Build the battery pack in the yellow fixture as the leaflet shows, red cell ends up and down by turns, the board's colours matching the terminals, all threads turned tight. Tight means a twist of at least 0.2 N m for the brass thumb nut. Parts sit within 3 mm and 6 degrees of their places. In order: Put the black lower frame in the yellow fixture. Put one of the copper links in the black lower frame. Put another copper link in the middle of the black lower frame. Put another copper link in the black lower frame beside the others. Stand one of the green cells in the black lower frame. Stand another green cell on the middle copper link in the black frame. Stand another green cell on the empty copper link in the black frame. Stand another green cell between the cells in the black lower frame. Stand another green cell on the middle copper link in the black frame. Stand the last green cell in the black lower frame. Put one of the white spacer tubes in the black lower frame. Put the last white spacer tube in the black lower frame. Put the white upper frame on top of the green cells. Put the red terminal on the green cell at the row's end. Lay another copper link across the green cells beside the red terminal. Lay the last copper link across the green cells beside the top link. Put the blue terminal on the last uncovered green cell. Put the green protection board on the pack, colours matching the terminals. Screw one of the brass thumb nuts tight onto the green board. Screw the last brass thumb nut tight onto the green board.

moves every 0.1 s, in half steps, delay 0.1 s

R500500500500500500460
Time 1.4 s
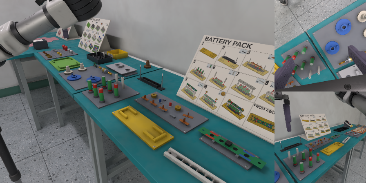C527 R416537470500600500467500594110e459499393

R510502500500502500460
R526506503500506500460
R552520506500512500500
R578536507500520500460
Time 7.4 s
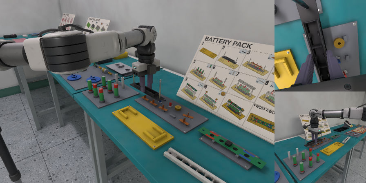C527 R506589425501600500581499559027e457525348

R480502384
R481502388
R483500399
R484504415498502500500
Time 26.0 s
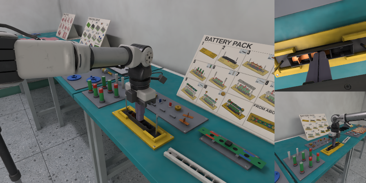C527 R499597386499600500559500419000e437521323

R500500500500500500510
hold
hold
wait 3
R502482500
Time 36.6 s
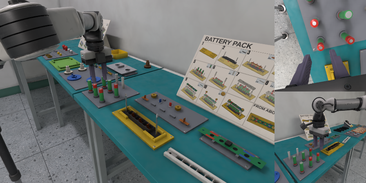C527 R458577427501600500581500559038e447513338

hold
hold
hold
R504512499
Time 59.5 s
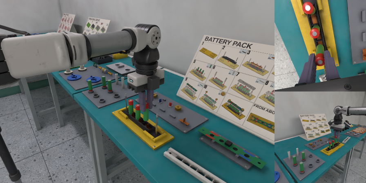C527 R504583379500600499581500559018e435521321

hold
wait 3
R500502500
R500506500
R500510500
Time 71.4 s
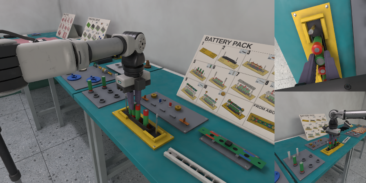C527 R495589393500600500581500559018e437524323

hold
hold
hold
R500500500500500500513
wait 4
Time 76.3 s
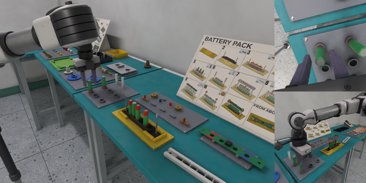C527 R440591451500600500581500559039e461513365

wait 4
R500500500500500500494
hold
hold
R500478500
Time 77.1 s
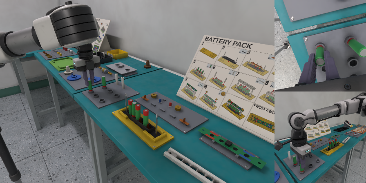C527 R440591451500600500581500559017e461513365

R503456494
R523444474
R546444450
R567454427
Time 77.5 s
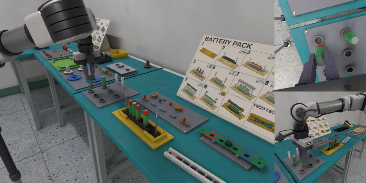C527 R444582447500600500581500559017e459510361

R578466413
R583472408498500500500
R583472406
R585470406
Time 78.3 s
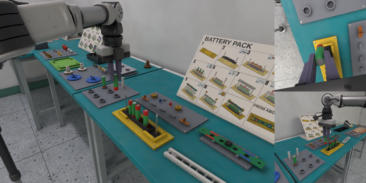C527 R479568408500600500581501559017e439511329

R584476410498500500500
R580496412
R572522420
R546556450
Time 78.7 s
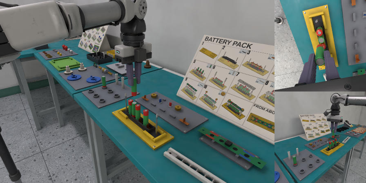C527 R497565388499600499581501559017e435513324

R520580481
R504578499
R502560502
R500534502
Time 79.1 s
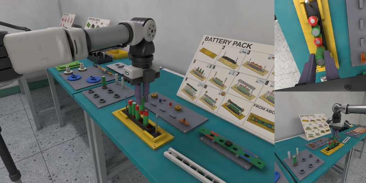C527 R501580384500600498581501559017e436520322

R500516502
hold
hold
hold
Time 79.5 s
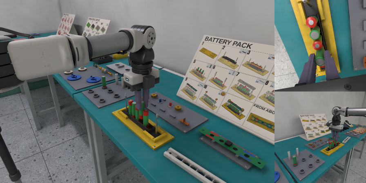C527 R501584384500600498581501559017e436523322

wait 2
R500502500
R498504500
R498508500
R500510500
R500510500
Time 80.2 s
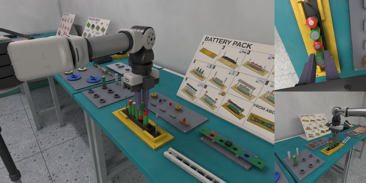C527 R501584384500600498581501559017e436523322

R500510500
R500510500
R500510500
R500510500
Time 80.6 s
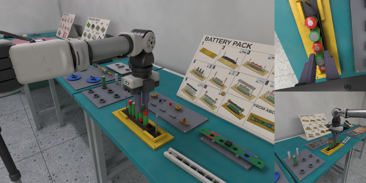C527 R501587384500600498581501559017e436524322

R500510500
R500510500
R500510500
R500508500
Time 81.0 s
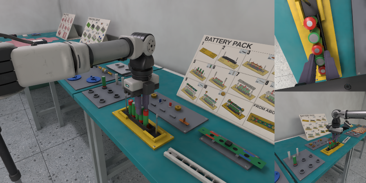C527 R501589384500600498581501559017e436525322

hold
hold
R500500500
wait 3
R500502500500500500513
hold
R500504500
hold
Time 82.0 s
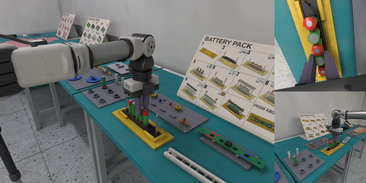C527 R501589384500600498581501559017e436525322

hold
hold
hold
hold
R500480500
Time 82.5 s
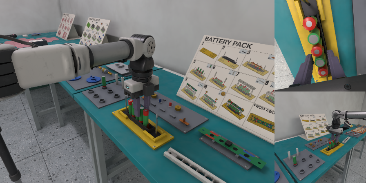C527 R501590384500600498581501559030e436526322

R497454504500500500508
R488430518
R476422538
R458446571
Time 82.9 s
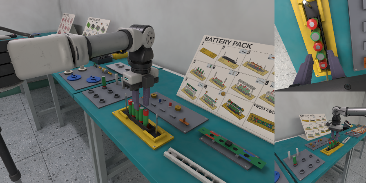C527 R500581385500600498581501559030e436521322

R443480597
R436498610
R436504612502500500500
R436504612
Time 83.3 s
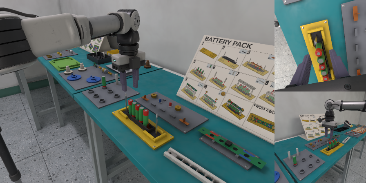C527 R489574405500600498581501559038e441516329

R436504610
R436504610502500500500
R436506610
R436504610
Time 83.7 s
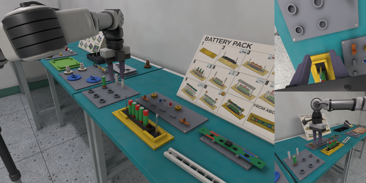C527 R475575429500600499581500559038e451513342

R436504608502500500500
R442504599
R451504584
R463506564
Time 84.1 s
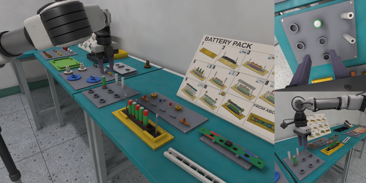C527 R461576452500600500581500559038e459511362

R475508544502500500500
R487510524
R497508507
R500504500
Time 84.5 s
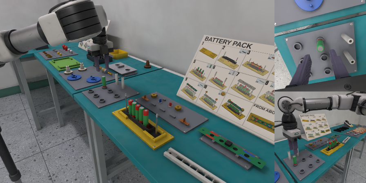C527 R455577463500600500581500559038e462511373

hold
hold
R500514498
R500528498
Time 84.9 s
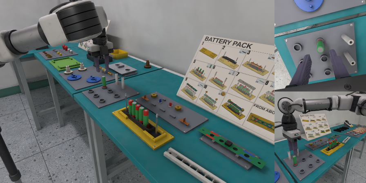C527 R455578463500600500581500559038e462512373

R500536500
R500540500
R500540500
R502534500
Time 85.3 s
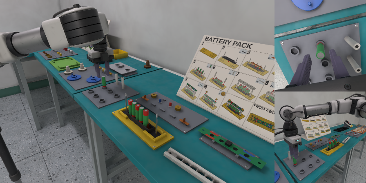C527 R455586462500600500581500559038e463515373

R502522500
R500512500
hold
R500502500
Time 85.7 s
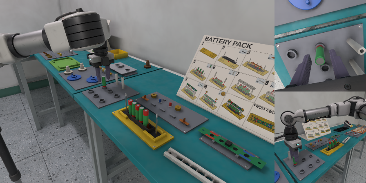C527 R455591462500600500581500559038e464518373

R500500500500500500476
hold
hold
hold
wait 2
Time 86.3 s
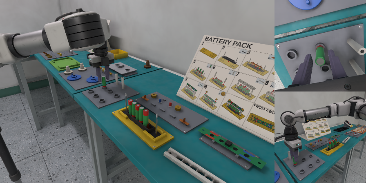C527 R455591462500600500581500559026e464518373

hold
hold
R500500500500500500495
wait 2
R500480500
R503456494
R515436476
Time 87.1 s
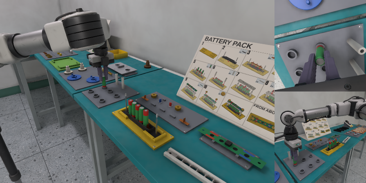C527 R455589462500600500581500559018e464517373

R528430452
R545446423
R557466403
R563476394
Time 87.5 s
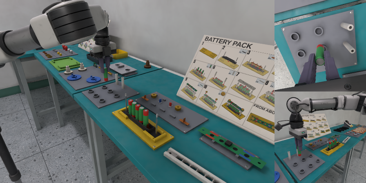C527 R461576452500600501581500559018e459511362

R564480392
R564480392
R563478394
R563476394498500500500
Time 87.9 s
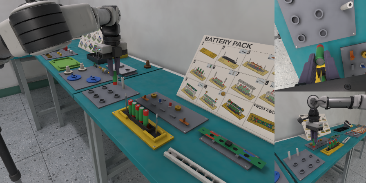C527 R475571429500600501581500559018e450512342

R565478394
R566478392
R566478392
R563478394
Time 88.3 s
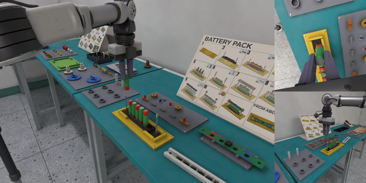C527 R489566405500600500581500559018e441513329

R563482396
R560502400
R554530411
R535562444
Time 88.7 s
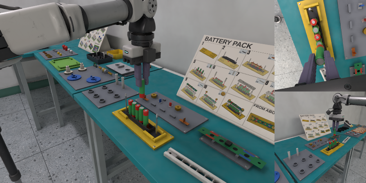C527 R503564382500600500581500559018e435515323

R514582478
R502576498
R500558502
R500534500
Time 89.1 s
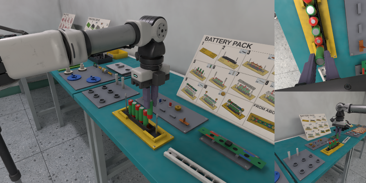C527 R507579375500600500581500559018e435522321

R500514500
R500504502
hold
R500500500
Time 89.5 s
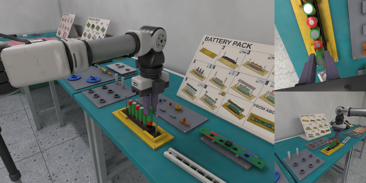C527 R507583375500600500581500559018e435525321

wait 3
R500502500
R500506500
R500508500500500502500
R500510500
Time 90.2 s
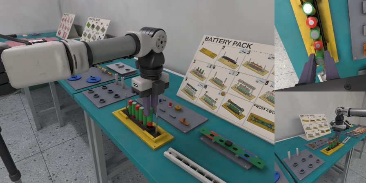C527 R507584375500600500581500559018e435525321

R500510500
R500510500
R500510500
R500510500
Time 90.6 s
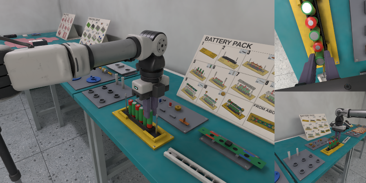C527 R507587375499600500581501559018e436526321

R500510500
R500510500
R500510500
R500510500
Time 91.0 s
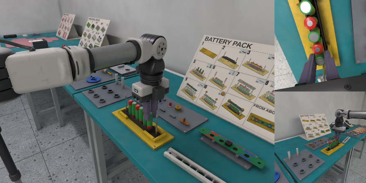C527 R507589375499600500581501559018e436527321

R500508500
hold
R500500500
hold
hold
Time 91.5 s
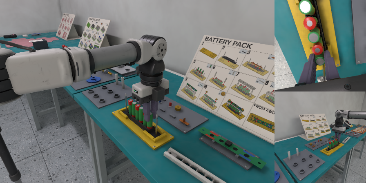C527 R507589375499600500581501559018e436528321

hold
hold
hold
R500500500500500500513
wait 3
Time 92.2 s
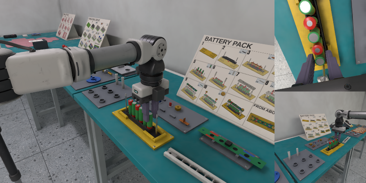C527 R507589375499600500581501559030e436527321

hold
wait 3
R500480500
R499456504500500500504
R492440523
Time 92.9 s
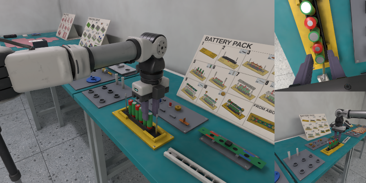C527 R507586375499600500581501559031e436527321

R482440550
R472464582
R465488609
R460502621
